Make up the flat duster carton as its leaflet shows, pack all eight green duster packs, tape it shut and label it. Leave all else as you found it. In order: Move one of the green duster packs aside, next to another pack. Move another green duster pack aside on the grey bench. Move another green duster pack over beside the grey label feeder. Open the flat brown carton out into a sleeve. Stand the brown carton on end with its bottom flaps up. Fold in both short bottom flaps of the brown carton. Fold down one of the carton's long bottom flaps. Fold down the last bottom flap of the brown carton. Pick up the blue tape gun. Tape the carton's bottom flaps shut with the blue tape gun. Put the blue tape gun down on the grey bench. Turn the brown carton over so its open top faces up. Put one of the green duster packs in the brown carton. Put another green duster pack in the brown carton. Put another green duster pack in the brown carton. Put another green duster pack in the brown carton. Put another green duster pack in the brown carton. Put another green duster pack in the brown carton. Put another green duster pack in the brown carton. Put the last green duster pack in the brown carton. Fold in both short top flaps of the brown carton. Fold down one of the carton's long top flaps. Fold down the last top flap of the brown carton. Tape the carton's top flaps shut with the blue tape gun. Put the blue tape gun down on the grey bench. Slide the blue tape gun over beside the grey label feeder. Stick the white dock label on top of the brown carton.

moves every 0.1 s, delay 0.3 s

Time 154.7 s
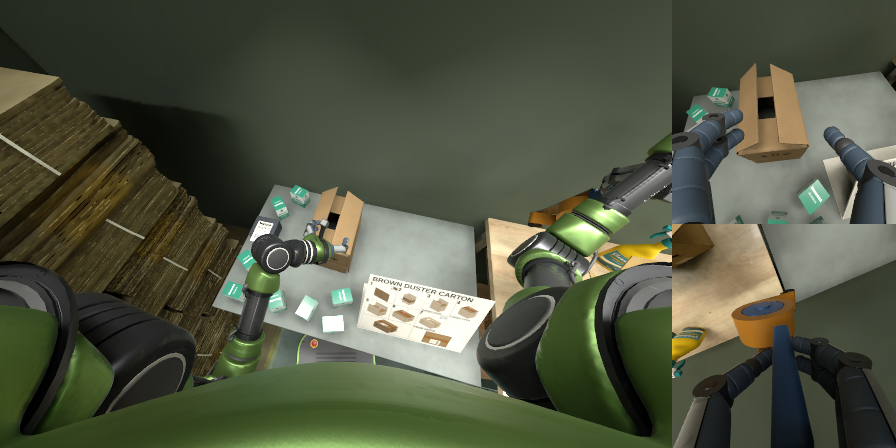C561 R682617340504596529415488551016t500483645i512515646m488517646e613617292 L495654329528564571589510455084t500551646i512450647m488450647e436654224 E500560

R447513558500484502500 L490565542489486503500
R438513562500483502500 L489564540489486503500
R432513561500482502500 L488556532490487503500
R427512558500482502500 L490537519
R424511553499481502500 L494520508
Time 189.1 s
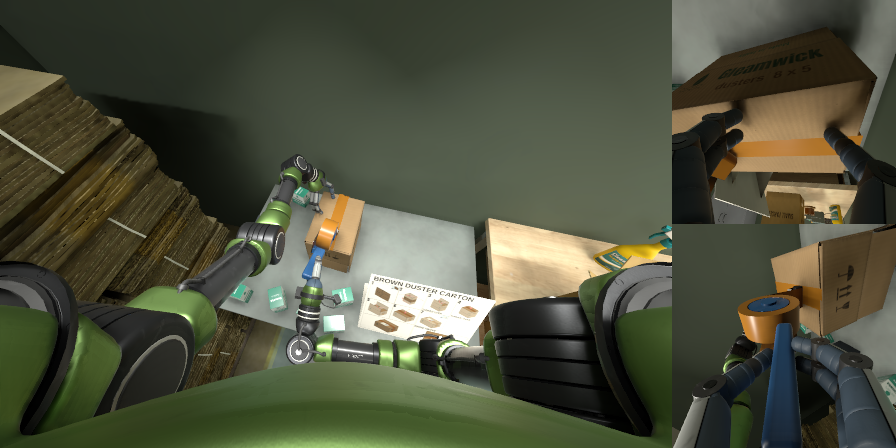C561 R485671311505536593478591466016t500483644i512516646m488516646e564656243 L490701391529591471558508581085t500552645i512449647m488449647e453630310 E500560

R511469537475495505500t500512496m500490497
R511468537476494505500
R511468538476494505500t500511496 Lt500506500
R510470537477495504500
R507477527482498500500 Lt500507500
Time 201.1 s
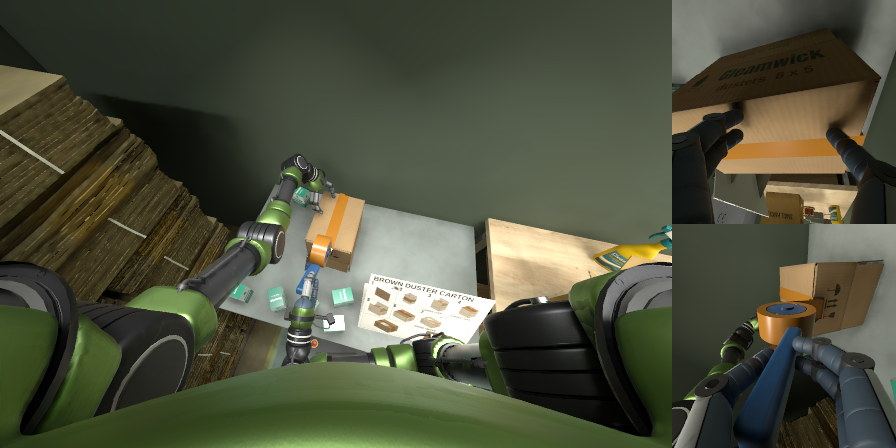C561 R482667297512536593496593464016t500483645i512517645m488516645e561657245 L490701392528591471557508582087t500554645i512450647m488449647e453630310 E500560

R502518502i500478492m500485495
R501519502 Lt500494501
R501520502 Lt500493502
R502519503
R503511507501500499500 Lt500492502i500501500
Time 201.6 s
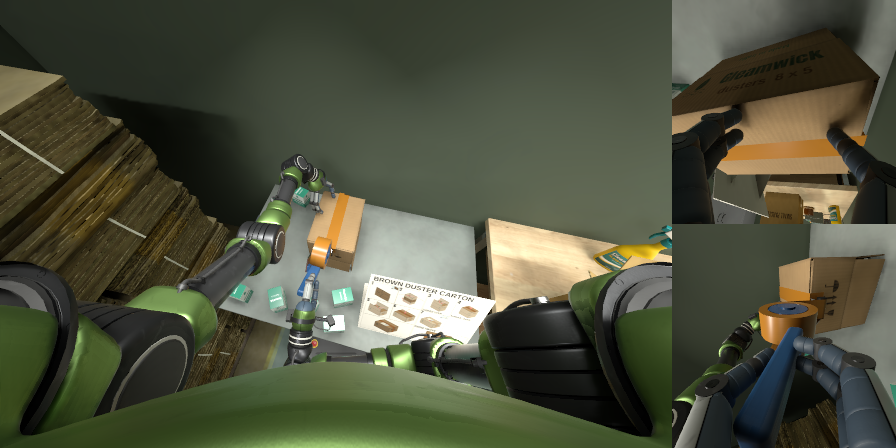C561 R482672297512533594497595468017t500484645i512518646m488517646e560657245 L490701392528591471557508582088t500554645i512449647m488449647e453630310 E500560

R504501511498500500500 Lt500492501
R505493515496501501500 Lt500492501
R505489516495501502500
R506488517494501502500
R506488517494500501500
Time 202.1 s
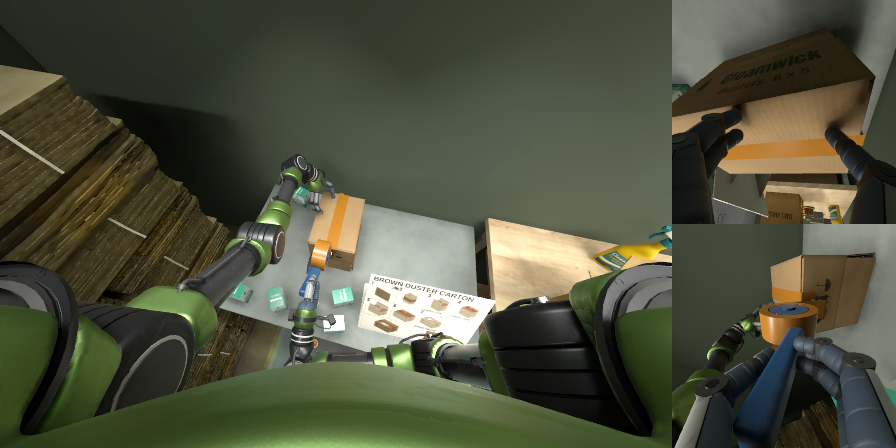C561 R482677298511535593496594465017t500484645i512518646m488518645e560657245 L490701392529591471557508582086t500553646i512449647m488449647e453630310 E500560

R506488517494500501500
R505488516494500501500
R505487516494501502500 Lt500497501
R505488515494501502500
R504491511
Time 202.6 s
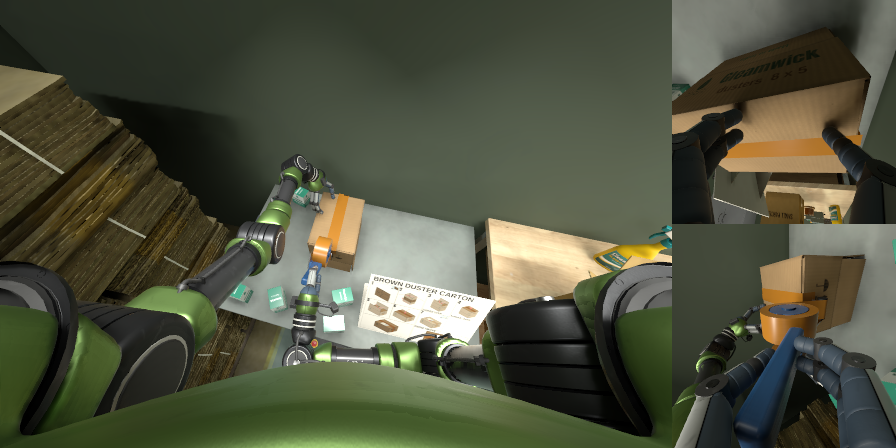C561 R484674304510548587493588452017t500484645i512519646m488518646e563656244 L490701391529591471557508582083t500550646i512449647m488449647e453630310 E500560

Lt500498501
R501497503
Lt500499500
R501498501503500499500
R501499501 Lt500499500
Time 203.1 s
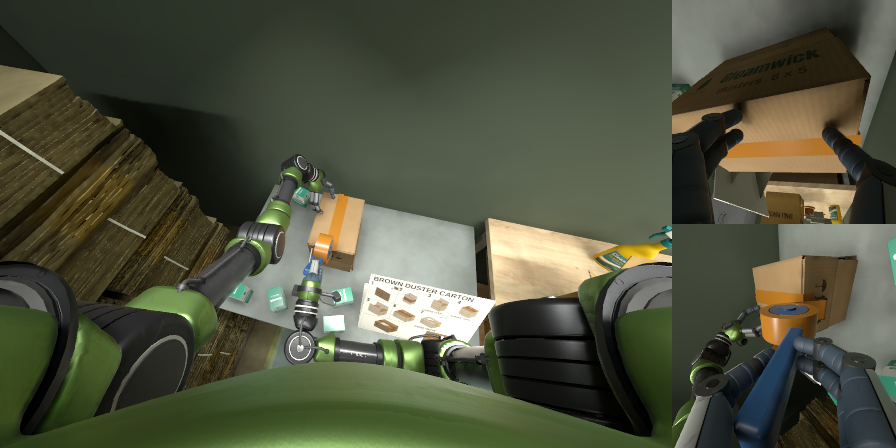C561 R485670308508557582491582444017t500484645i512519646m488518646e564656243 L490701391529591471557508581083t500550646i512449647m488449647e453630310 E500560

Lt500499501
Lt500500501
hold
hold
hold
Lt500500501
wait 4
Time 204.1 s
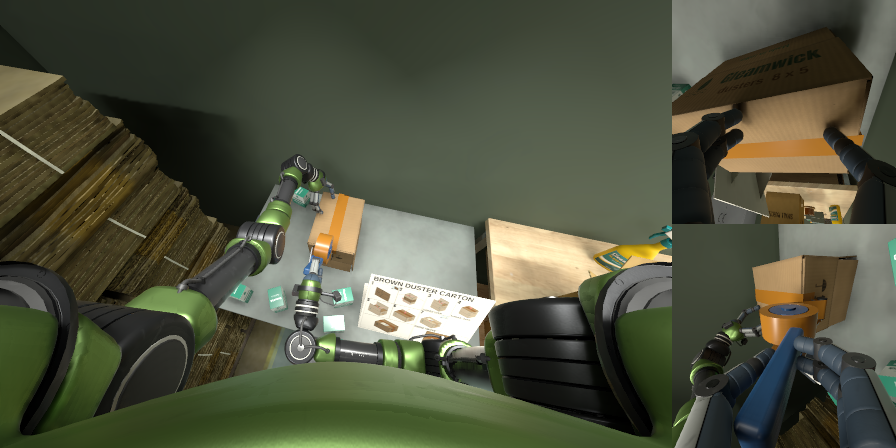C561 R485670309508557582491582443017t500484645i512519646m488518646e565656243 L490701391529591471557508581084t500551645i512449647m488449647e453630310 E500560

hold
hold
hold
hold
hold
hold
Lt500500501
hold
hold
hold
hold
hold
hold
hold
hold
hold
hold
hold
Lt500499500
hold
hold
hold
Rt500522487m500485496 Lt500500501
hold
hold
hold
hold
hold
hold
hold
hold
hold
hold
hold
Lt500499501
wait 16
Lt500500501
hold
hold
hold
hold
hold
hold
hold
R497501488500501499500 L500501495
R493502477498501498500 L500492495t500499501
R490500469496500498500 L500484496
R491494469494500498500 L498476497497502501500
